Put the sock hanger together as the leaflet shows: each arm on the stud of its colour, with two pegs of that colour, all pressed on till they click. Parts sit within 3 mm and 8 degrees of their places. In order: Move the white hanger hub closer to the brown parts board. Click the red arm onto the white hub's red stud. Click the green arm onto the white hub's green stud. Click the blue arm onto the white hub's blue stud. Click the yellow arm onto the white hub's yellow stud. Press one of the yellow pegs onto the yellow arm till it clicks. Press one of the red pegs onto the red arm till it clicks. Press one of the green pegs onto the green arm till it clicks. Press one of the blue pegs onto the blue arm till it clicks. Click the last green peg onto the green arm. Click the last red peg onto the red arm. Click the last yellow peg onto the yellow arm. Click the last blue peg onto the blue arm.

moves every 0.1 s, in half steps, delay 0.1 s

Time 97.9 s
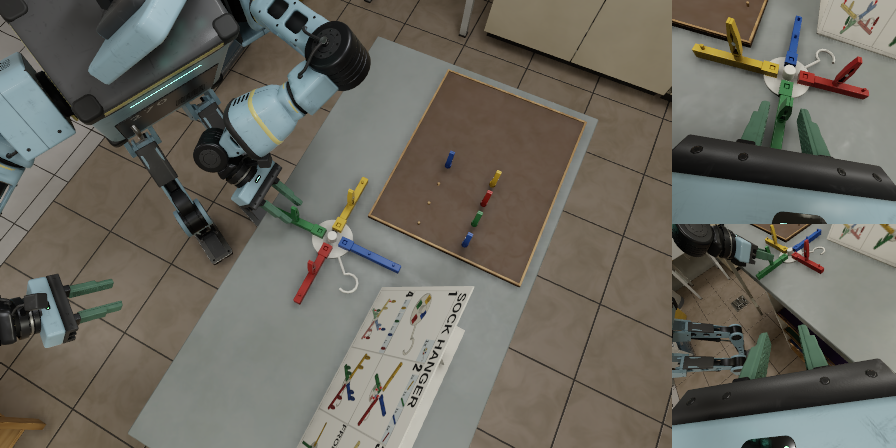C567 R388725311570559541550500413037e296730330 L465752365569564465455500411037e491682409

L467426555e477416520
L512430561e523438549
L557448559e558458574
L588470549e581476591
L603488538
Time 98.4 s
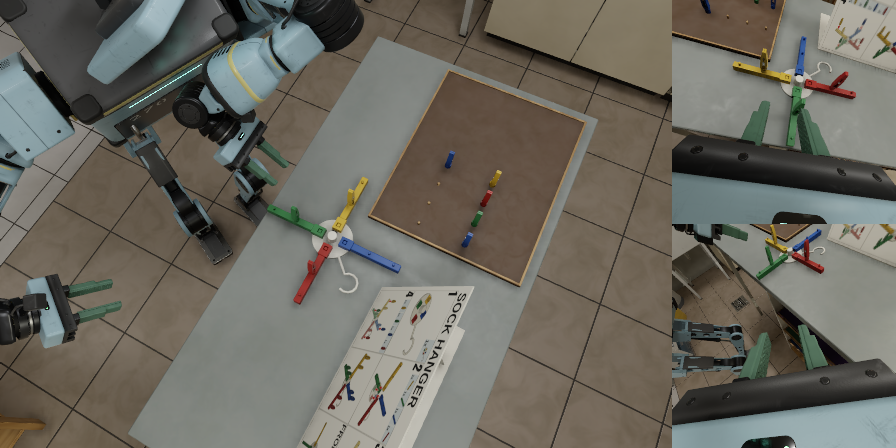C567 R388724311570558541550500413037e296730330 L463734380569563465454500411037e491663418

L607498532500500500500
L611506529
L610510527
L608512528e560550619
L606514528e553566622
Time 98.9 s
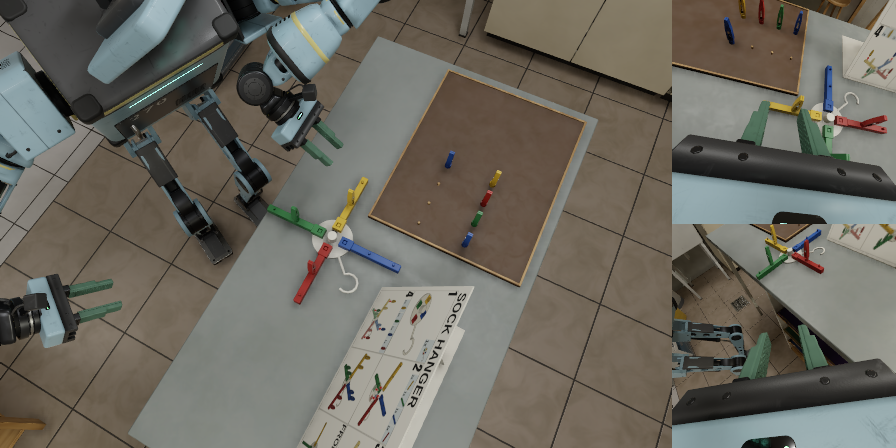C567 R388724311570558541550500413037e296730330 L492734389568564465454500411037e512667449

L609518530e541572625
L609520532499500498500e525574620
L607522532e511568612
L605524531e499548601
L603528525
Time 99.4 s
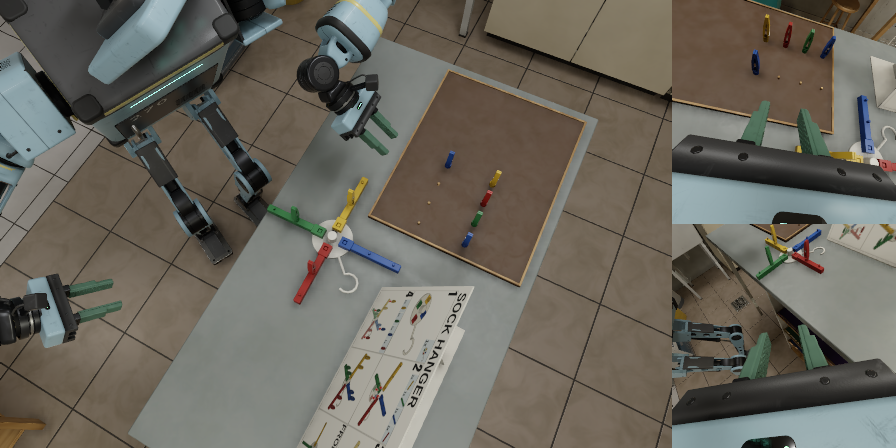C567 R388724311570558541550500413037e296730330 L521739398568565465454500411037e521686482

L598534516
L582536507
L558534496
L533524491
L513510494499502498500
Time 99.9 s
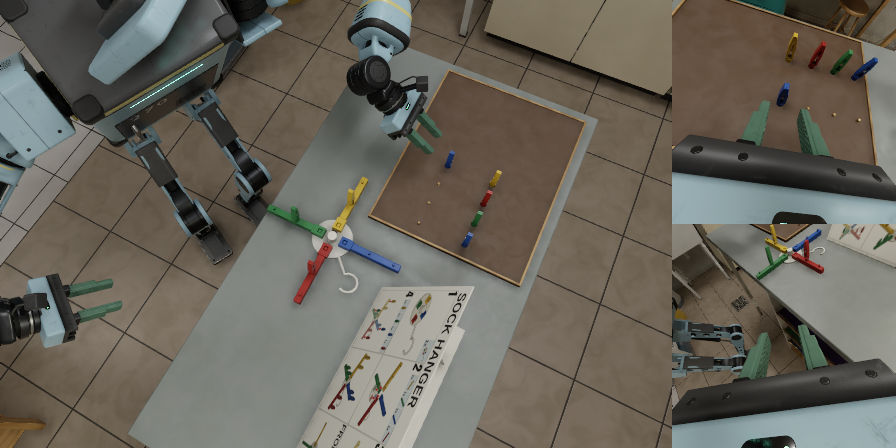C567 R388724311570559541550500413037e296730330 L545749402568565465455500411037e520694495

L501502497
L497500499500500500500
hold
L507506496
L522520489e503494484
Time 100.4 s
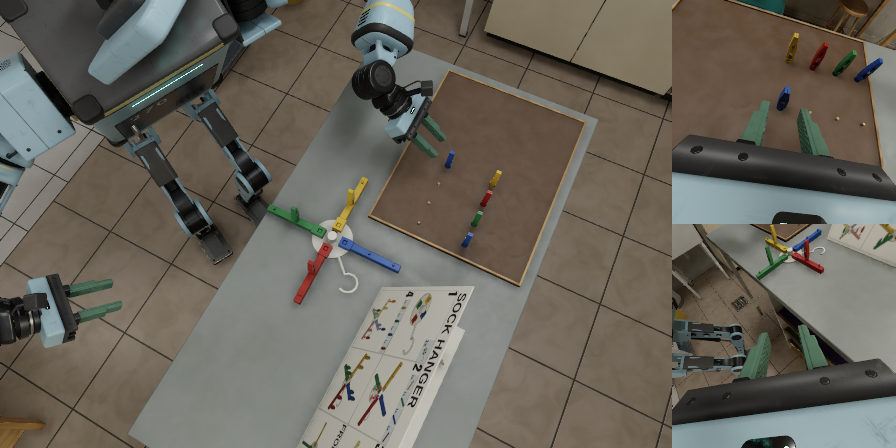C567 R388724311570559541550500413037e296730330 L546750401568564465454500411037e520694494

L530528484
L532528483
L525524487
L520518489
L512510492
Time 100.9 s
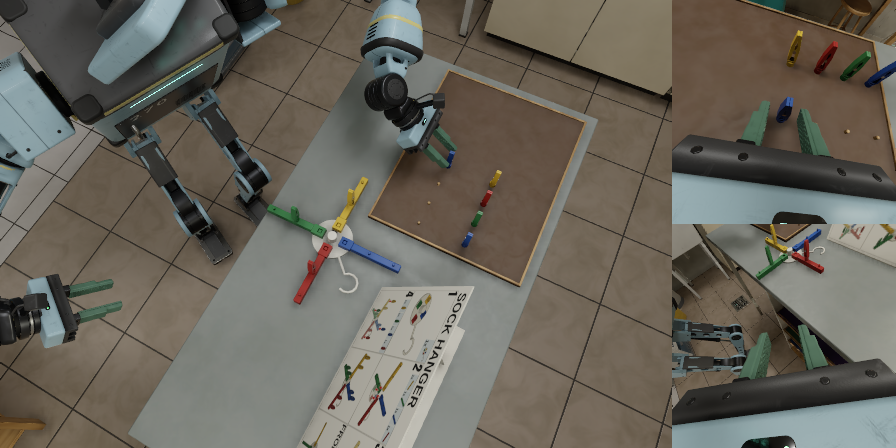C567 R388725311570559541550500413037e296730330 L553757398568564465454500411037e521694489

hold
L500500500
hold
hold
L500500500500500500463
hold
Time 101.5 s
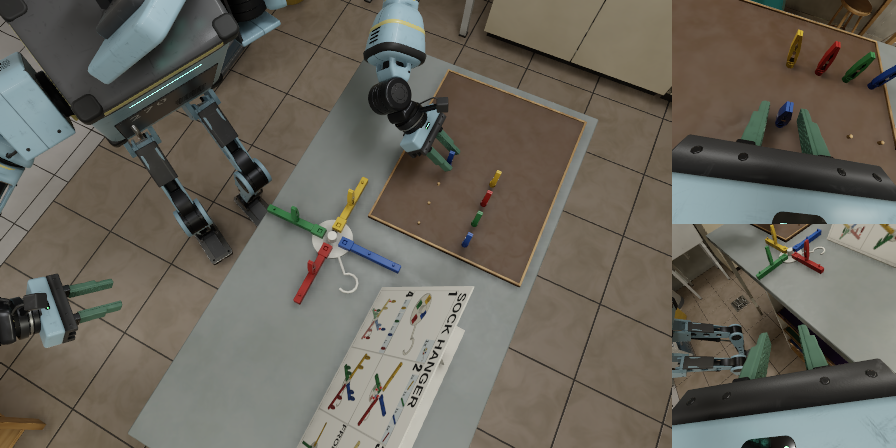C567 R388724311570558541550500413037e296730330 L555758397568564465454500411037e521694488

hold
hold
hold
hold
L500490500
L500470500
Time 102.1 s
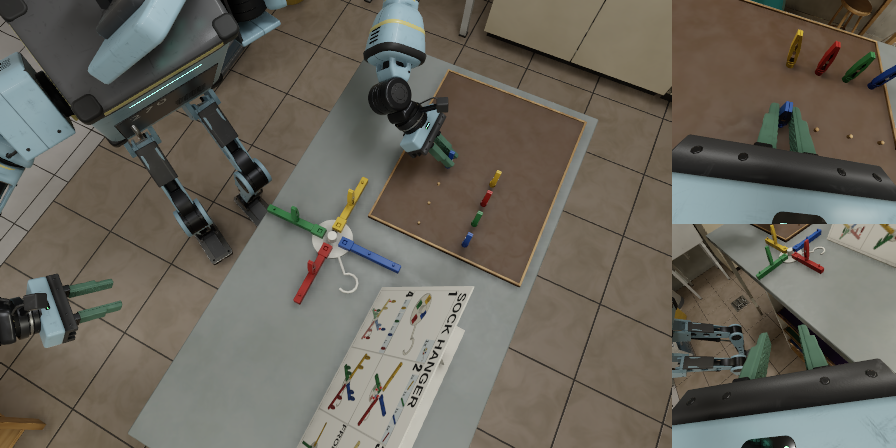C567 R388724311570558541550500413037e296730330 L555758397568564465454500411014e521694488

L494452487
L480440464
L465442438
L455456422
L450470418
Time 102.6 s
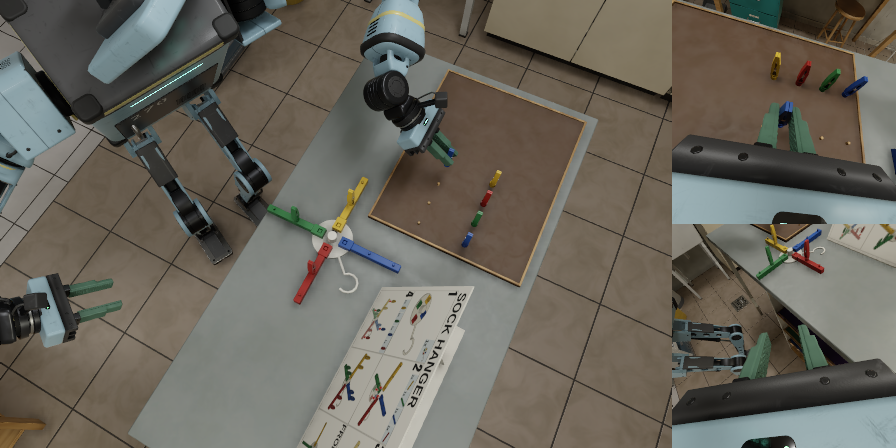C567 R388724311570559541550500413037e296730330 L551745389568564465454500411014e522690482

L445478417e494476405
L440484419e488474405
L434488421e482478407
L430492426e479490410
L426494429e473490412
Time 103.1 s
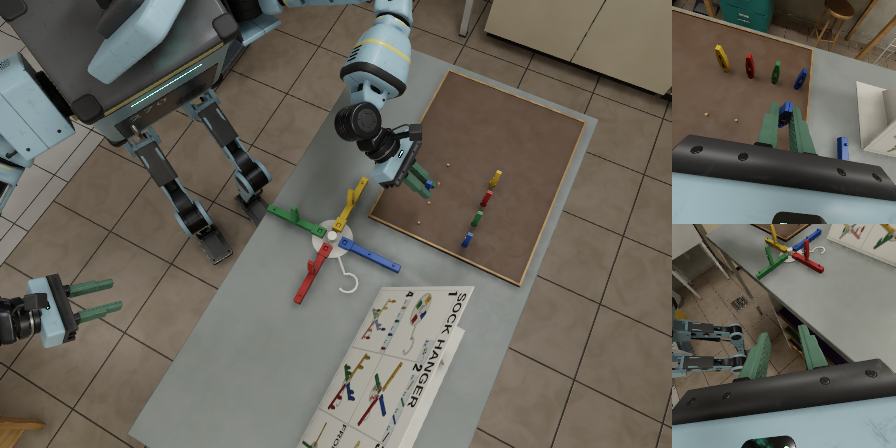C567 R388725311570559541550500413037e296730330 L534739364568564465454501411014e519683452

L425500432e470496415
L421506433e463498413
L424520441499500503500
L433534448
L450542462
